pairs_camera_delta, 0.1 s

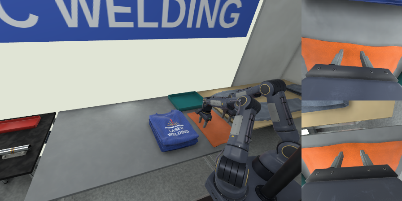R 652 163 1208, -3 85 53, 29 52 -80, 54. L 427 194 1148, -3 84 54, -29 -52 80, 53. Base. Camera 1614, 3 -84 -54

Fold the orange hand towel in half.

R: position x=-1 y=+18 z=+12 rotation rx=+0.2 ry=+0.0 rz=+0.0 | L: position x=+0 y=+18 z=+11 rotation rx=+0.2 ry=+0.0 rz=-0.1 | base forward=+0 left=+0 turn_left=+0.0
